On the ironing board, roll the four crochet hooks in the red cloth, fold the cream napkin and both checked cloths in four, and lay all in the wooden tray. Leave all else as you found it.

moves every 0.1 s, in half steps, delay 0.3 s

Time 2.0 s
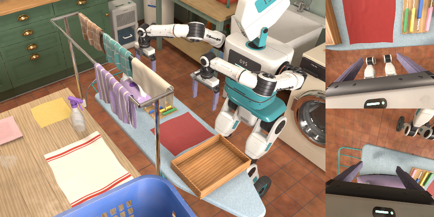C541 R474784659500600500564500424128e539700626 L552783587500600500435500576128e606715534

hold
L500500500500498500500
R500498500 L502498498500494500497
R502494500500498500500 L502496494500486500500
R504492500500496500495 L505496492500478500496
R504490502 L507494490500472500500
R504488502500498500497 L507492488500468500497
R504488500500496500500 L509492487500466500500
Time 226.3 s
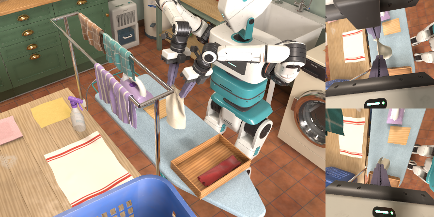C541 R507730555484598488580520557002e503666637 L519731537464592517579521557002e617664511

hold
hold
hold
hold
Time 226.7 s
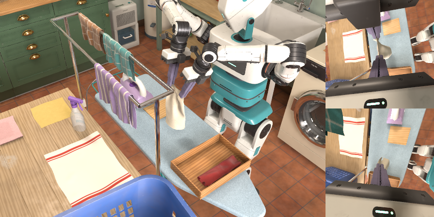C541 R507730555484598488580520557002e503666637 L519731537464592517579521557002e617664511

hold
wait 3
R503502508 L508506501
R509508513502500500500 L516512505
R519516517 L523518512
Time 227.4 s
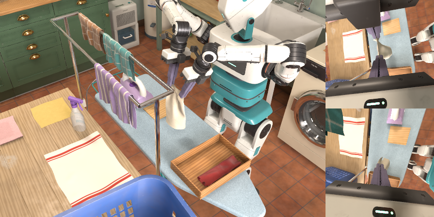C541 R507730555484598488580520557002e503666637 L519731537464592517579521557002e617664511

R525524522 L529526518500500496500
R527530522502500498500 L533532520
R525534522 L529536518500500496500
R519538517502500498500 L523538514500500494500
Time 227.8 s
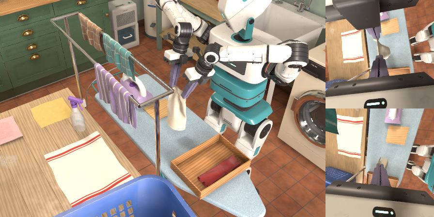C541 R510733557484598489580520557002e503666638 L522734540464592517579521557002e619663511

R511540511502502498500 L515540509
R502540504502502498500 L506542502
R494540498 L496542496
R485542491 L487544489500500498500
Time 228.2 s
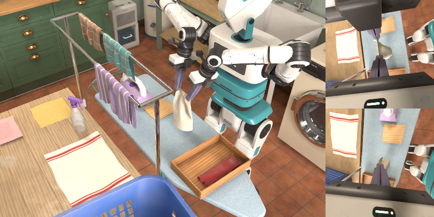C541 R515740561485598489580518557002e502667639 L528742543466593517580518557002e621663511

R477542486 L481544485
R473540484 L475542480
R471536484 L475540478
R469534482 L473536480
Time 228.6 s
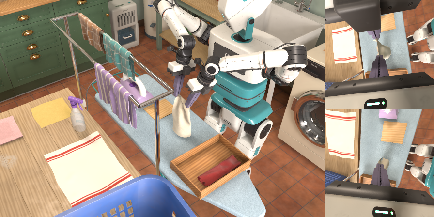C541 R513749560486598490580517557002e500670637 L526751542467593517580518557002e617665510

R467532482500500502500 L471534478
R467530480 L470532476498500502500
R465530480 L470532476
R465530480498500502500 L470532476
